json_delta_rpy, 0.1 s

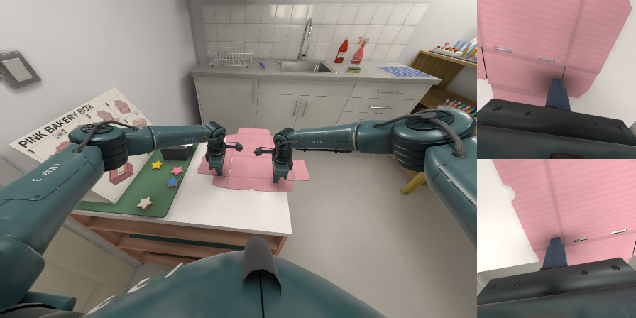R 543 -103 15, 1 -1 -100, 100 1 1, 0. L 560 134 15, 1 0 -100, -100 -1 -1, 0. Base. Head 6 43. Camera 110 8 530, 72 7 -69, 10 -100 0

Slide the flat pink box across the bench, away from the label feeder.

{"right": {"position": {"x": -12.3, "y": -0.6, "z": 0.0}}, "left": {"position": {"x": -11.9, "y": -1.0, "z": 0.0}}}
